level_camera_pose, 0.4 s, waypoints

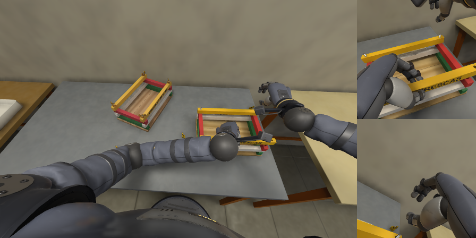R 366 425 432, 8 82 57, 11 -58 81, 30, tips 15 24 124, 24 69 125, 6 69 126, -10 40 66, -21 39 60. L 235 493 257, 51 86 1, -3 3 -100, 13, tips 15 -32 124, 24 -60 125, 6 -60 125, -10 -43 56, -22 -42 51. Base. Camera 624, 0 81 59, 100 0 0
R591606358508582557511442581030t500500500i500500500m500500500r500500500l500500500 L559623314551586501497503400013t500500500i500500500m500500500r500500500l500500500 B500500500

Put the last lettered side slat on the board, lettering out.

R592606358508582557511442581029t499500500 L559623314552585503497505400000t501482494i499509496m499508496l501500500
